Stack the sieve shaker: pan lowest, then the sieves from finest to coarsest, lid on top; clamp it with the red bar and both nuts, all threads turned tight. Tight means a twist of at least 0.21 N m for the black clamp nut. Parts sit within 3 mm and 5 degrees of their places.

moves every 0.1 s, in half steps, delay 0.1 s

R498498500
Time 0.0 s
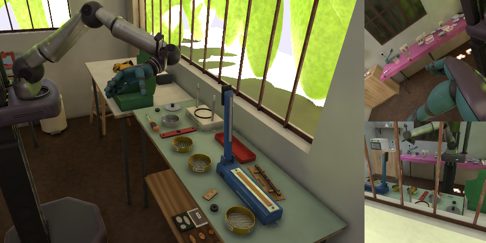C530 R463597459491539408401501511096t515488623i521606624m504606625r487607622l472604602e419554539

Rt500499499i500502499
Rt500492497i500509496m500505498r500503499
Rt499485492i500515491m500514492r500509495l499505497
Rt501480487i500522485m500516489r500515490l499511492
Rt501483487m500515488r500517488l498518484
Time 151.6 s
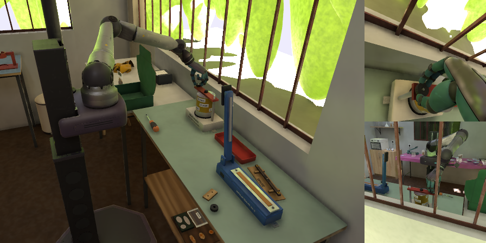C530 R530655623500600500600500501020t515529624i524564625m506565625r490540563l479540557e422577595

R500498496500586500500l500500498
R500498496500600500500t506530488i497486495m499484493r500500497l500500498e527606525
R500498494500604500500t510530488i497487495l501501498
R498498492500602500500t512530489i497488496m498481492r500501497l501501498
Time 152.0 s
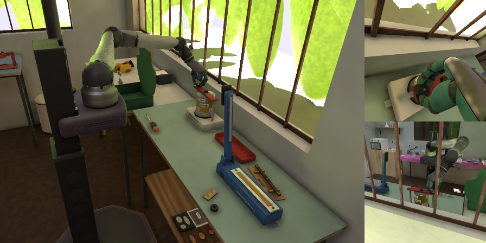C530 R531655624501600501590500457019t509530623i525561625m507567626r490540560l479540555e422590598

R496498488500576500500
Rt513529489r500501498l500500498
hold
R498498492500506502500t516528490m498482492r500501498l500501498
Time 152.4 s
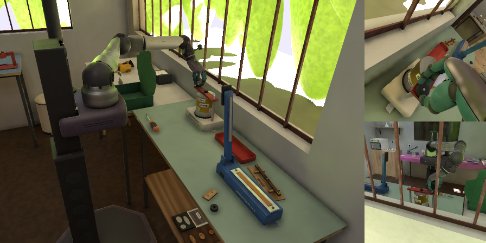C530 R531655624502600501568499427018t508530623i525561625m507566626r490541558l479541553e430598599

hold
Rt516527490m499483492r499501499l500501499
Rt516527490i496489496m500484493r499502499
R498498494500514502500
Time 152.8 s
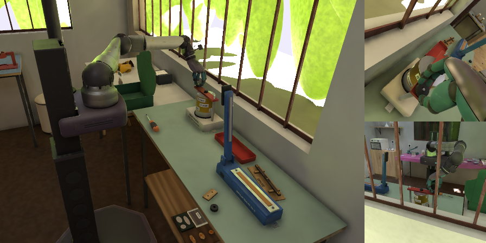C530 R531655623501600500567499425019t510529624i525561625m506565626r490542556l478542551e431598599

R498498494500540502500t516527490
R498498494500552502500
R498498494500544500500t517527489i497487495
hold
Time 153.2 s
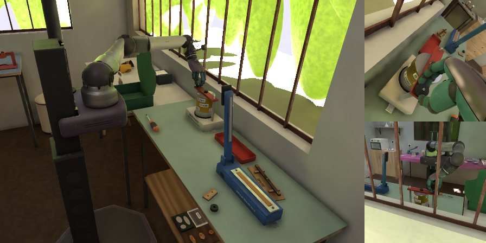C530 R531655623501600500552499414019t510529624i524562625m507565626r490543556l478542551e436599599

Rt518528489
Rt518530488i496487495m498483492
hold
R492498494502504502500t499523491i497488495m499482492
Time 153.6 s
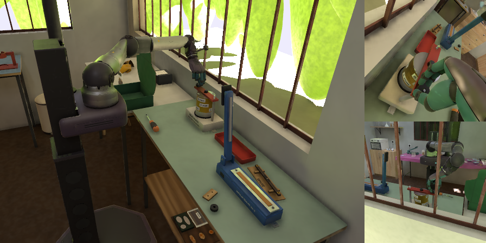C530 R532655623502600500546499411006t529539621i523558624m506563625r490543556l478542551e440600599

R488496500502524502500t490510497i499491497m500486495
R490496506502546502500t490505499m500490496
R492500508502546502500t490504500m500491497
R494502506502530504500t491500501i499491498m500492497
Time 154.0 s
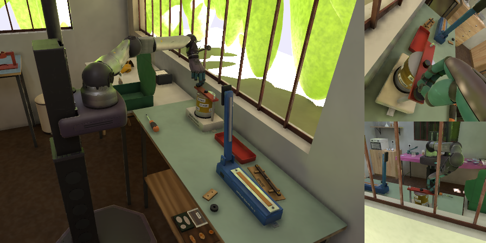C530 R531654622502600499531498405000t527552617i523558624m505558624r490543556l478542551e444600598

Rt491497503i499493499m500493498
Rt490493504i500495499m500494498
Rt490490505i500497499m500496499
Rt490488505i500497499m500497499
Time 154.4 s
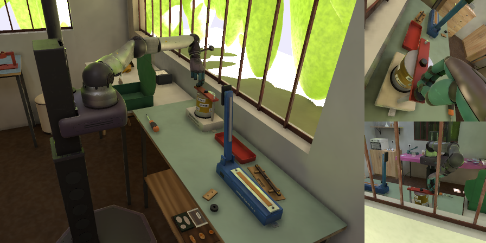C530 R531654622502600499522498403000t526552618i523559625m506559625r490543556l478542551e450600596

Rt492486505i500498499m500498499r500499501l500500501
Rt491480506i501504500m500504500r500499502l501499503
R490506508504498502500t489473506i501511500m500512500r500499505l501498507
Rt489468507i501514500m500513500r500498506l500498505
R494508504t491468505i500511500m500511500r500499504l500499503
Rt492469504l500500502
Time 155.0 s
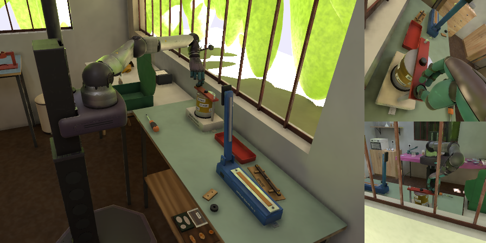C530 R531653622502600499522499402013t521540620i524569625m506569625r490542561l479540556e450600596

Rt492470503r500500502
Rt496485501
Rt501503500r500500502l501500501
Rt503510500r500500502l501500501
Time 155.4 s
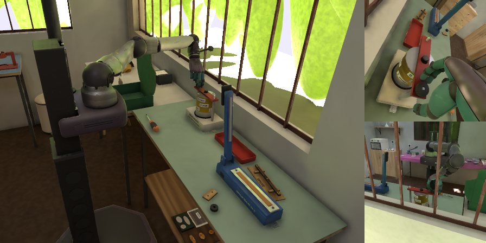C530 R531655623501600500523500403050t512509624i524574625m506575625r490541564l478540558e450600596

hold
hold
Rr500499501
hold
